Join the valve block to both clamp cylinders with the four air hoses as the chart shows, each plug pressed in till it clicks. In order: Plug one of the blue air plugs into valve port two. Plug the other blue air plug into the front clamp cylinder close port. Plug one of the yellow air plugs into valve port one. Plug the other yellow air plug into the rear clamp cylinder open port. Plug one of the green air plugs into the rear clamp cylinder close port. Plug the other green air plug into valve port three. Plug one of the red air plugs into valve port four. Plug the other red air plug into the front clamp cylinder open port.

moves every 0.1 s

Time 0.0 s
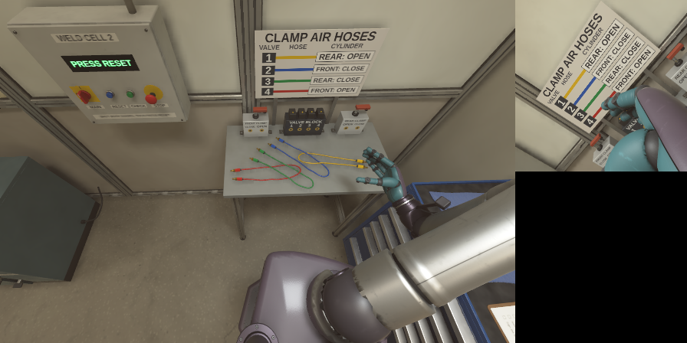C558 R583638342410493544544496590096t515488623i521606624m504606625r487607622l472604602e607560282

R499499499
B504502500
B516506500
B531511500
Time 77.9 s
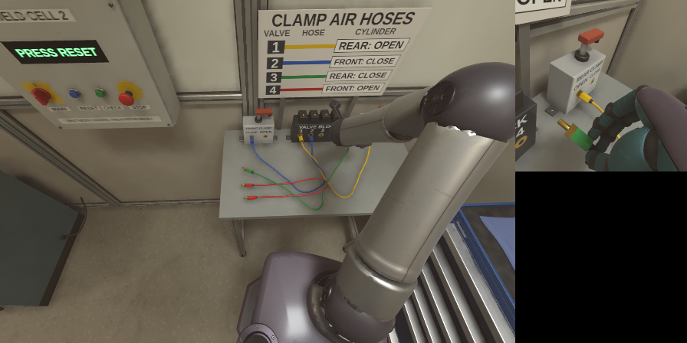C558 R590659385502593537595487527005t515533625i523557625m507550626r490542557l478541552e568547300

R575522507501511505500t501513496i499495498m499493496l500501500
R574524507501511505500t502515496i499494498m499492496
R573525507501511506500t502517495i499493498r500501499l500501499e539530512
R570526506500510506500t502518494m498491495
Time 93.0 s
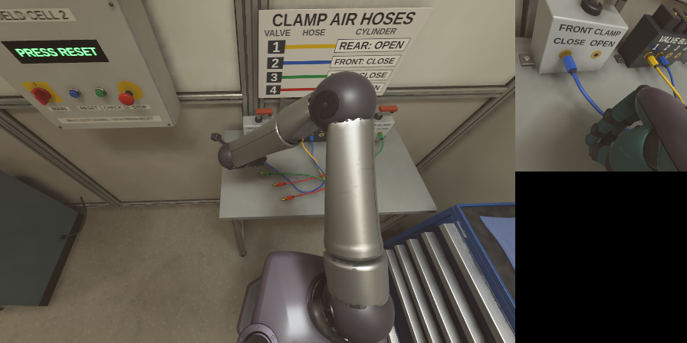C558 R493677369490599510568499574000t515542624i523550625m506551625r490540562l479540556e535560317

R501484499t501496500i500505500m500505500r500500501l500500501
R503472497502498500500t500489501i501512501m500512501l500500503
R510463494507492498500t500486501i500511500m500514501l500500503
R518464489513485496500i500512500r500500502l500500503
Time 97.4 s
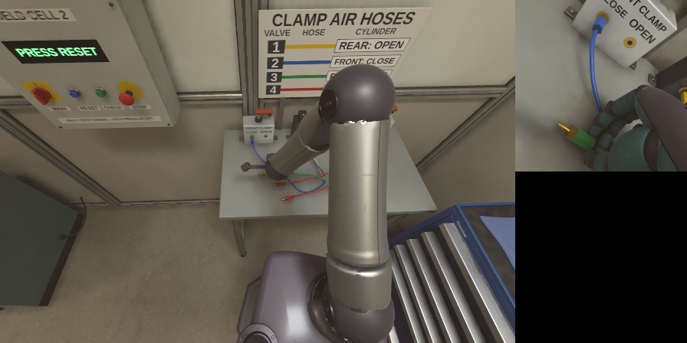C558 R514688365503600499501501600011t516533626i524561626m506556626r490540566l479540559e537554312

Rm500493499
Rm500493499
Rt500505499i500498500m500498499
R502500498t501512497i499495499m499496497r500501498l500500499
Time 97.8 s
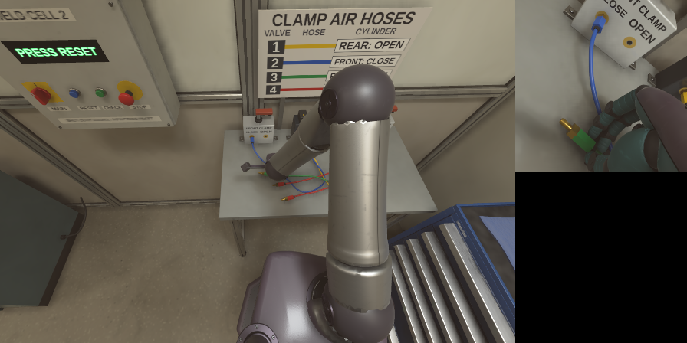C558 R514688365503600500501500600008t515532625i524559626m507551626r490540566l479540559e537554312

R502494498500500501500t501519494i498492497m499493495r500500497l500500497
R502486498500500503500t502520494i498491497m499491495l501500497
R502471498501501507500r500500497
R504458499502502511500r500500497l501501498
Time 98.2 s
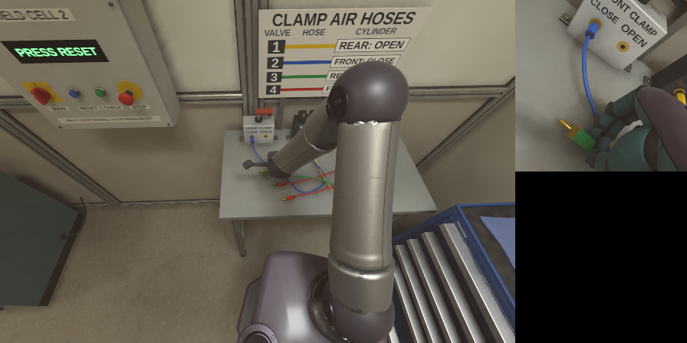C558 R515683365499600500502500600006t515535625i523559625m507552626r490540562l479540556e539552310

R512450501504507513500t502519493i499491497l500500498
R522449503507514512500m498490495r500500497l500500498
R531457506511522509500l500500498
R537467507513527505500r500501497l500501498
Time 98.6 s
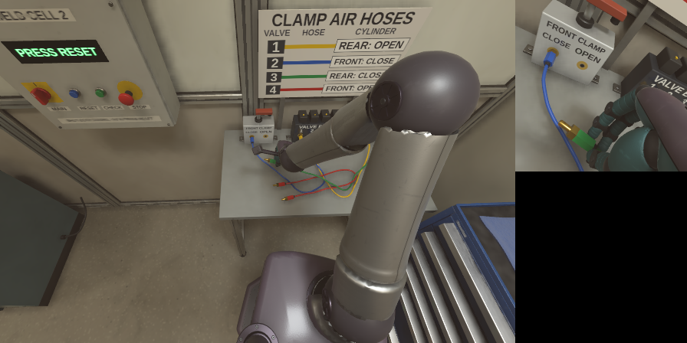C558 R521667367487599510519493598005t514535625i524558625m505552626r490540559l479540554e547542299

R540475508513530502500l500501498
R542480509513532501500l500501498
R543486509511533501500r499501499
R544491510508534502500l500501499e500503506
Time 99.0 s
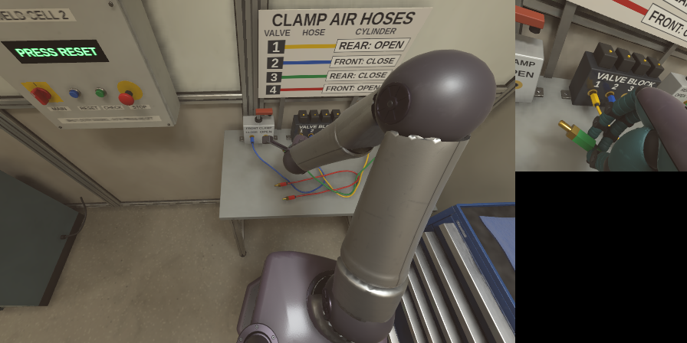C558 R534661371491596527552481584005t514535624i524558625m505552626r490541557l478541551e547540295

R545496511505534503500r500501499
R546501512503534505500r500501499
R546506512501534506500
R546509512499534507500r500501499
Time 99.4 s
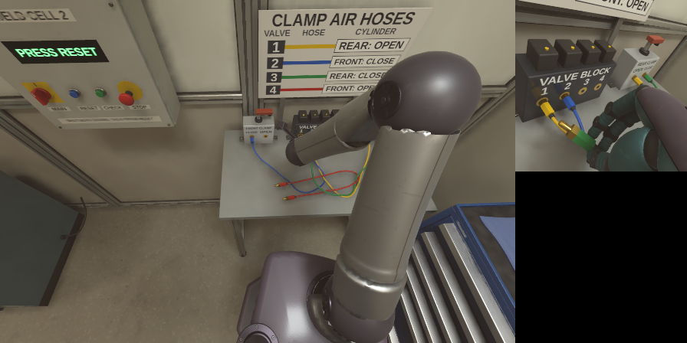C558 R549662376497595532580483557005t514535624i524558625m505551626r490542556l478542551e548543299

R546513512497534507500
R546515513496533508500
R544516512495532509500
R541516511495529509500
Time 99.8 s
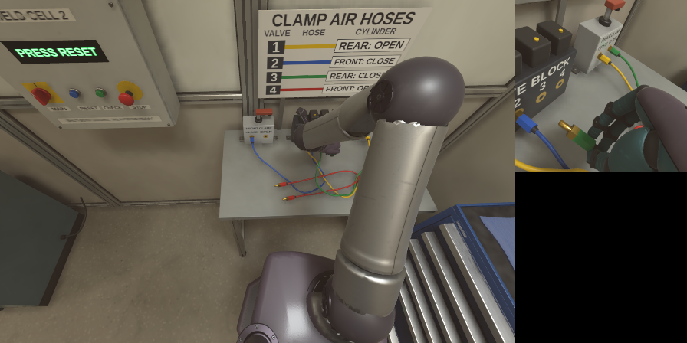C558 R564667380500596528597493524005t514535624i524558625m505551626r490543556l478542551e552548306

R533514509495523508500
R525511506496517506500
R515507503498510503500
hold
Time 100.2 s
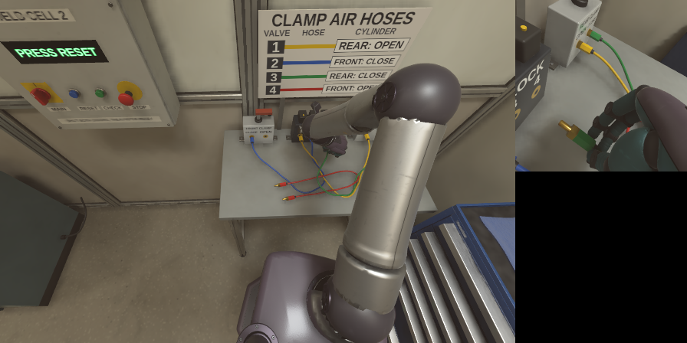C558 R571671383499597524600500506005t514535624i524558625m505551626r490543556l478542551e557553311

hold
hold
hold
R500502504496499500500
R500506510491498500500
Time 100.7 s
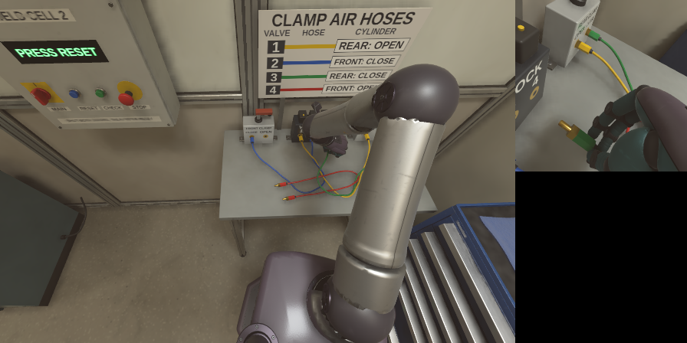C558 R571671383499597523600500506005t514535624i524558625m505551626r490543556l478542551e557554312

R500511517486496499500
R500515521483494499500
R499514522484494499500
R499512520488496499500
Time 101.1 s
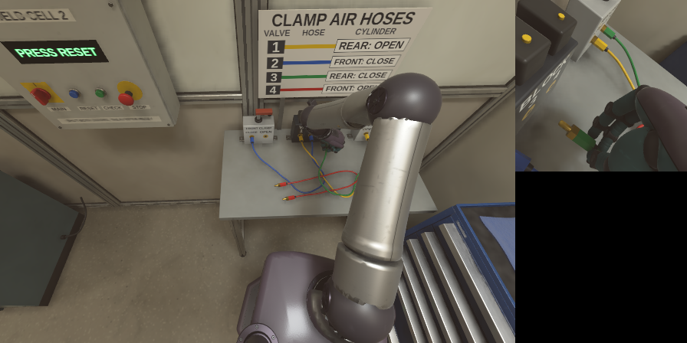C558 R571675389499600506599500511005t514535624i524558625m505551626r490543556l478542551e559562318

R500507513493498499500
hold
R500501501499499500500
hold
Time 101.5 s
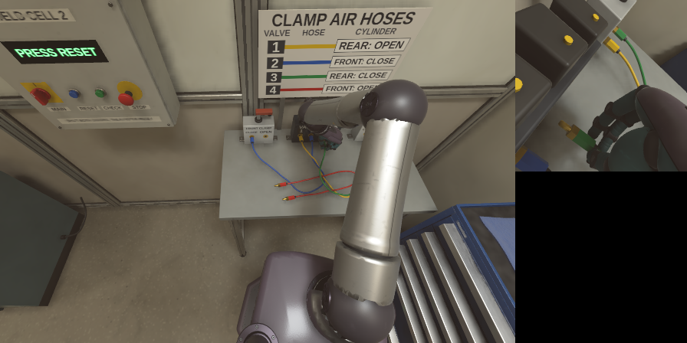C558 R571677392500600500599500513005t514535624i524558625m505551626r490543556l478542551e560566321

hold
hold
R501499502
R501499504
R500499507
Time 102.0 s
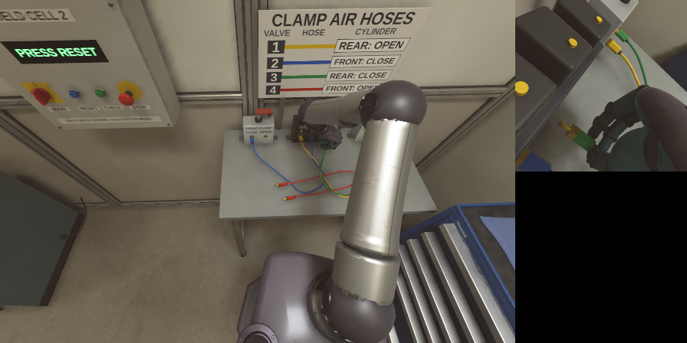C558 R571677393500600500599500513005t514535624i524558625m505551626r490543556l478542551e560567322

R500499508
R500499508
R501499507
R501499507
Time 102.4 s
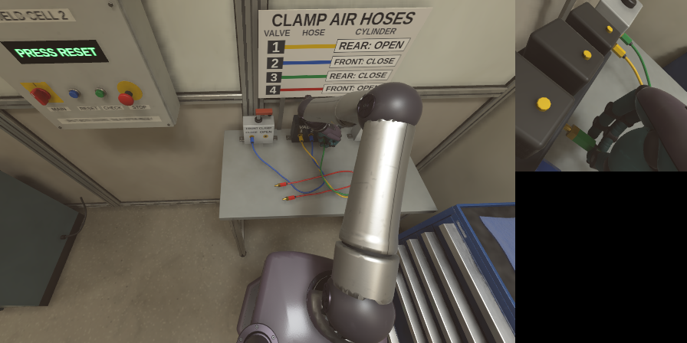C558 R571677396500600500599500513005t514535624i524558625m505551626r490543556l478542551e560569323

R500499507
R500499507
R500499507
R499498510
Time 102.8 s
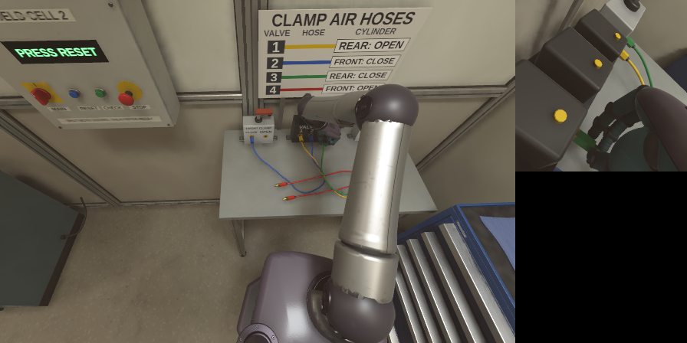C558 R571677398500600500599500513005t514535624i524558625m505551626r490543556l478542551e559570324

R499497513
R498497515
R498497517
R498497518
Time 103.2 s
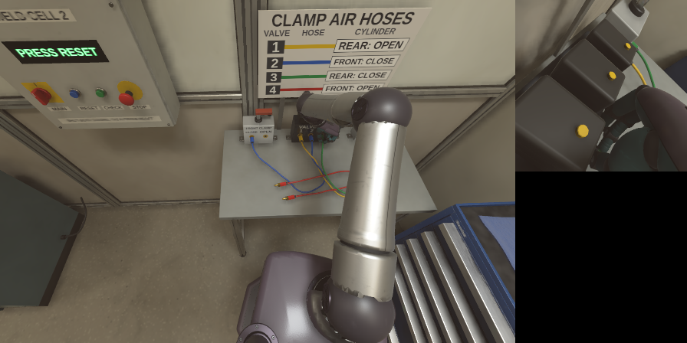C558 R570677402500600498599500513005t513534624i524558625m505551626r490543556l478542551e559573327

R498498518
R498497517
R498497515
R498498507
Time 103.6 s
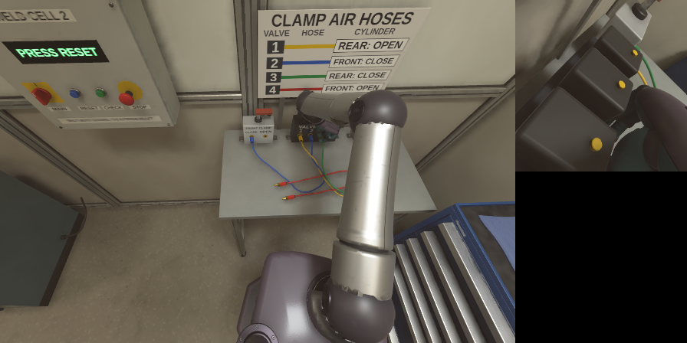C558 R570677404501600498599500512006t506533624i523556625m505552626r490543556l478542551e559576328

R498497501
R499498497
R499498494
R499498494
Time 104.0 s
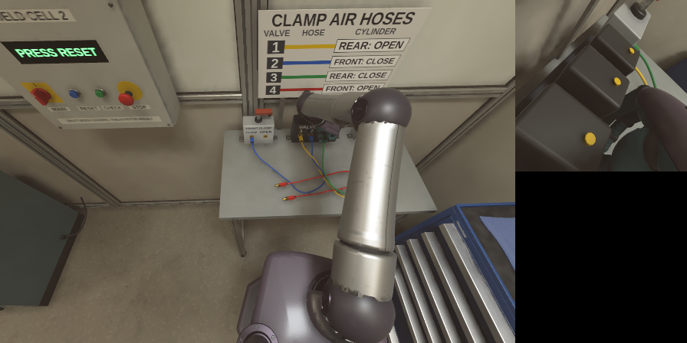C558 R570677402500600500599500513006t508534624i524557625m505552626r490543556l478542551e559574326

hold
hold
R500499498
hold
hold
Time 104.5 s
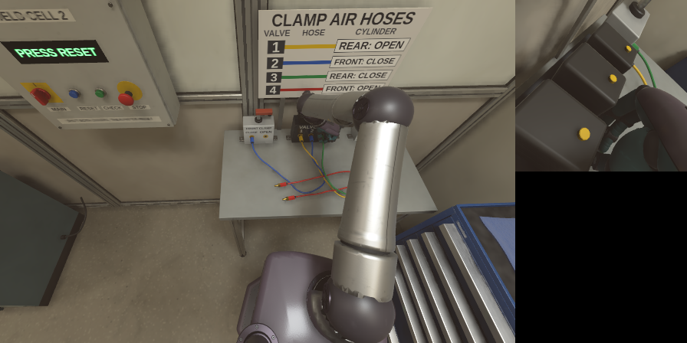C558 R570677402500600500599500513005t510534624i524557625m505552626r490543556l478542551e559573325

R500499499t507517495i499494498m500492495r500500501
R500499500t506508497i499500499m501500497r500499504l500500502
Rt505497500i500507500m501512500r500498509l501497505
R500496500t505493500i500508500m501514500r500499506l501497507
R501487498t505492501i500508501m501513501
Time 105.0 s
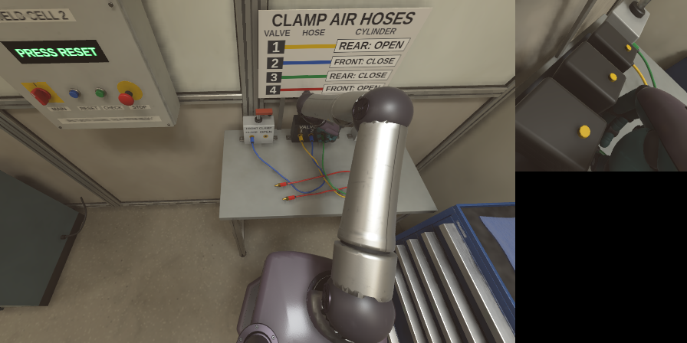C558 R570677402500600500599500513015t513532624i524563625m506561626r490541563l479539556e559573326

R501476493t504493501i500504501m500506500r500500502l500500504
R496465483503495499500t501498500i500501500l500500502
R490460474506488497500t499500500
R483468466510479495500r500499501e487447460
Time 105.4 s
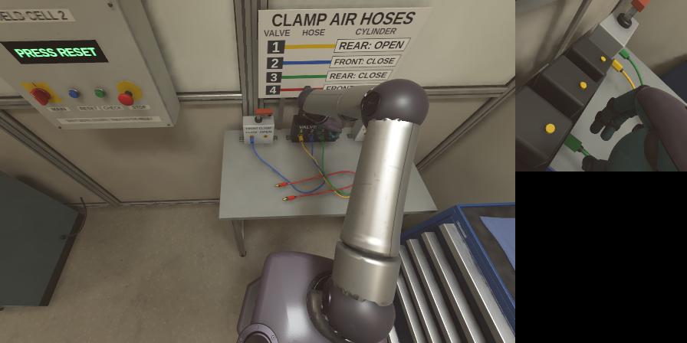C558 R569668398501600503598498518025t516527624i524566625m506567626r490541565l479539559e559564319

R478480461513472493500r500499501e481450458
R474491458514468492500e478458461
R472497456514466492500
R471501455513465492500
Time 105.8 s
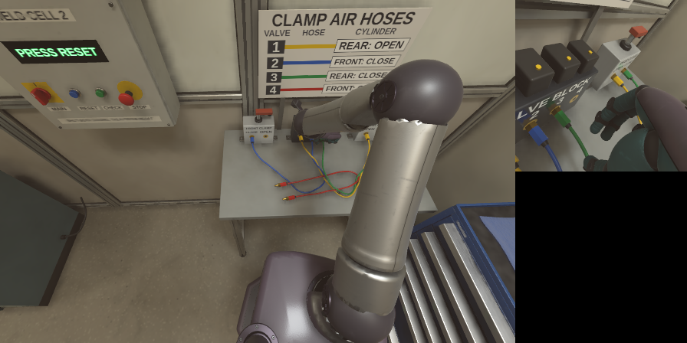C558 R562662387507598520587485547025t515527625i524566625m506567626r490540566l479539560e553549307

R470505454511464492500
R469508454509464492500
R469510455507463492500
R468511456505462492500e512500499
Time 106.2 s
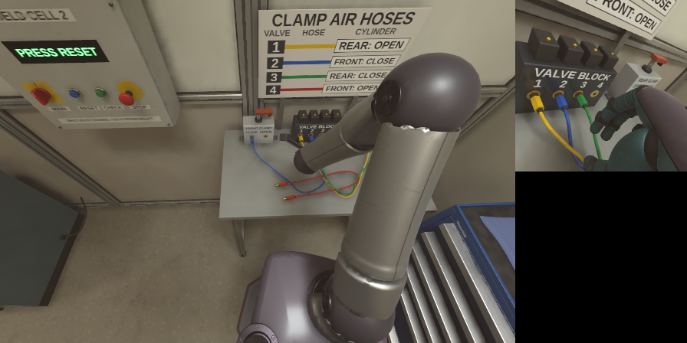C558 R553664373506594533560470575025t515527625i524566625m506567626r490540566l479539560e551544301

R468513456504462491500e515505504
R467514456503462491500e514508509
R467515457502463491500e512511513
R469515459501465491500e510512514
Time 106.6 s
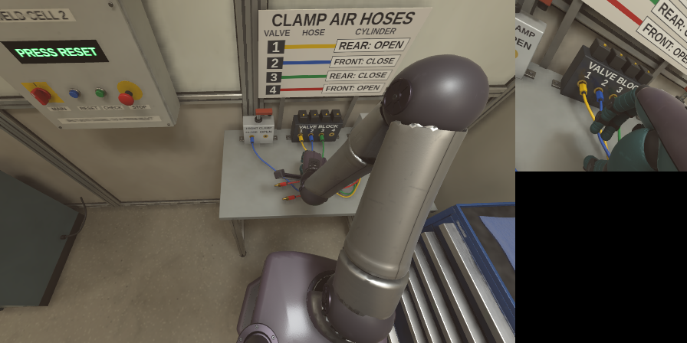C558 R542669359501593537521463591025t515527625i524566625m506567626r490540566l479539560e555546303

R473515462501468491500
R479512469500474492500
R484509477500481495500
R491505486500488497500
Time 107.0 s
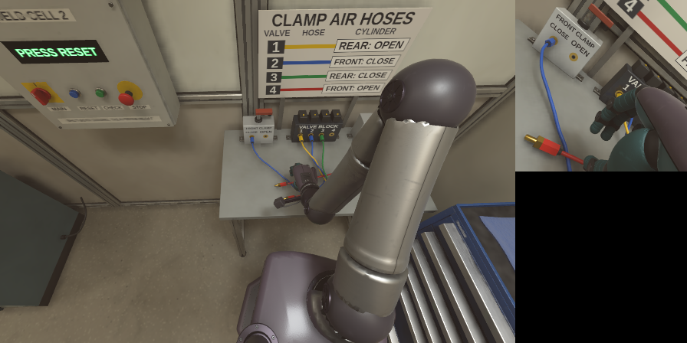C558 R534673349498593538488462592025t515527625i524566625m506567626r490540566l479539560e556549307

R496503493
hold
hold
hold
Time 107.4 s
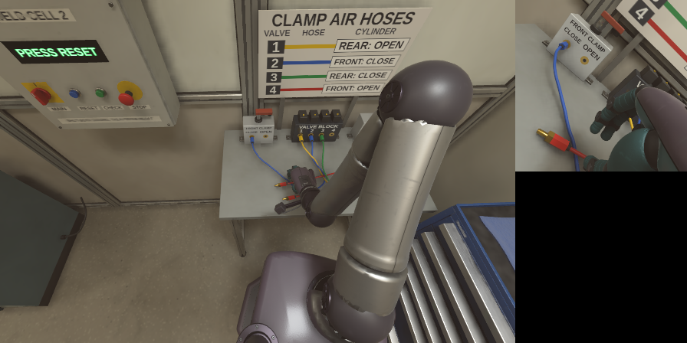C558 R533674347497593537483463591025t515527625i524566625m506567626r490540566l479539560e557550308

R497502502496500499500
R493504505491500499500
R488507510485500498500
R484509513480500498500
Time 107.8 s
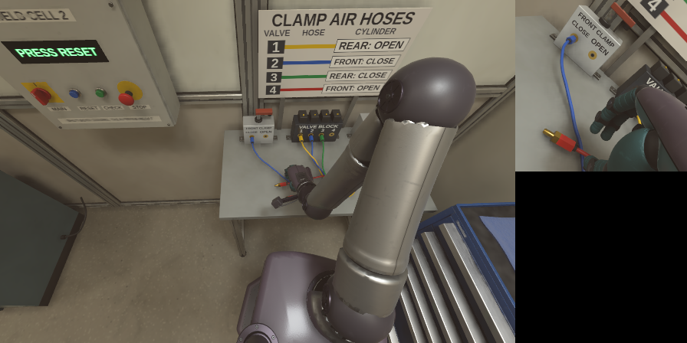C558 R531676349499596527483473595025t515527625i524566625m506567626r490540566l479539560e555548306

R482512514477500498500
R481513513477500498500
R485517510482500499500
R489521506488500499500
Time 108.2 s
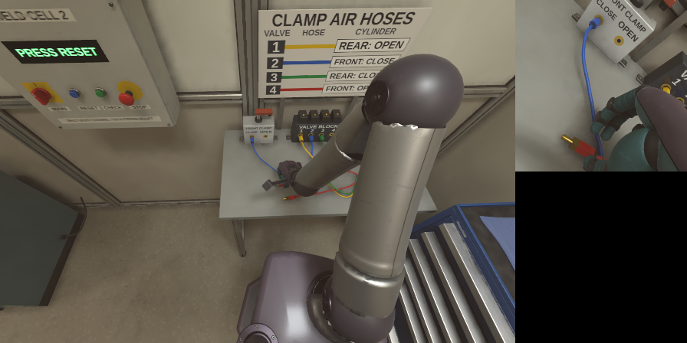C558 R525681352501600504482496598025t515527625i524566625m506567626r490540566l479539560e549546304

R496523503
R502521501497500500500
R509514501
R514507501
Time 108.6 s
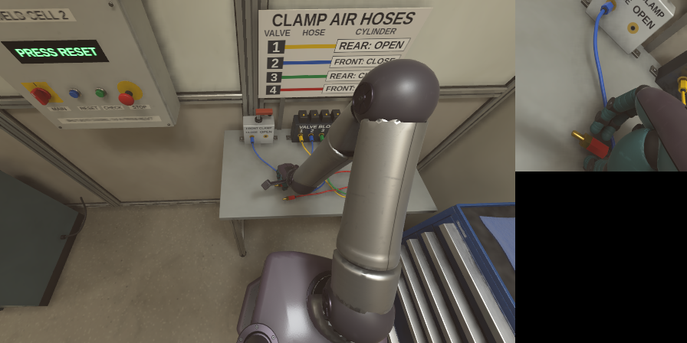C558 R526688353501600500482500598025t515527625i524566625m506567626r490540566l479539560e548551309

R517503501
R517501501
R513501501
R508501500m501499500
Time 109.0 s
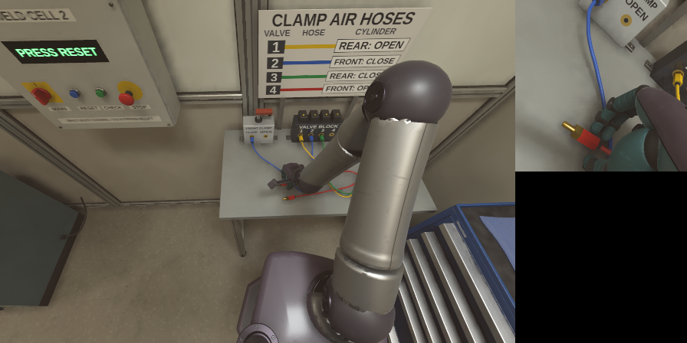C558 R530688354501600500482500598024t516527624i524566625m506567626r490540566l479539560e552551310

Rt499500500
hold
Rt498500500
hold
R502501499t499505500i500496500m499494500
R504501500
R505501500i500496500
